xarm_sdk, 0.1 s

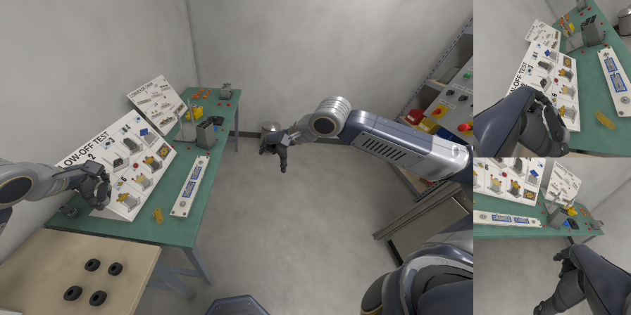R 494 -171 236, 0 0 -100, 87 50 0, 63, tips 15 -6 125, 15 100 126, 6 44 74, -10 41 66, -22 39 60. L 419 339 233, 5 2 -100, -97 -22 -5, 50, tips 15 -2 125, 15 -89 126, 6 -45 63, -10 -43 56, -22 -42 51. Base. Camera 116 -9 607, 73 -8 -67, -11 -99 0
right.set_servo_cartesian([493.5, -171.0, 236.5, 179.8, -0.1, 119.8])
right.set_gripper_position(559)
right.move_thumb(15.0, -6.0, 124.5)
right.move_index(15.4, 100.2, 125.5)
right.move_middle(6.3, 44.0, 73.7)
right.move_ring(-9.8, 40.5, 65.7)
right.move_little(-21.6, 39.1, 59.7)
left.set_servo_cartesian([419.2, 338.6, 232.7, -176.9, 0.6, -77.2])
left.set_gripper_position(441)
left.move_thumb(15.3, -2.1, 124.7)
left.move_index(14.7, -88.8, 125.8)
left.move_middle(6.3, -45.0, 63.0)
left.move_ring(-10.1, -43.2, 55.6)
left.move_little(-22.0, -42.0, 50.6)
base.move(0.0, 0.0, 0.0)

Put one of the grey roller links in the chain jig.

right.set_servo_cartesian([493.4, -170.9, 236.4, 179.8, -0.1, 119.8])
right.set_gripper_position(557)
right.move_thumb(15.0, -5.9, 124.6)
right.move_index(15.4, 100.2, 125.7)
right.move_middle(6.3, 44.1, 73.3)
right.move_ring(-9.9, 40.5, 65.8)
right.move_little(-20.8, 39.5, 59.3)
left.set_servo_cartesian([437.9, 296.4, 210.0, -177.1, 0.1, -82.2])
left.set_gripper_position(303)
left.move_thumb(15.5, -19.9, 124.7)
left.move_index(15.8, -71.3, 124.8)
left.move_middle(6.4, -44.3, 62.6)
left.move_ring(-10.2, -43.5, 55.4)
left.move_little(-21.6, -42.0, 50.6)
base.move(0.0, 0.1, 0.0)
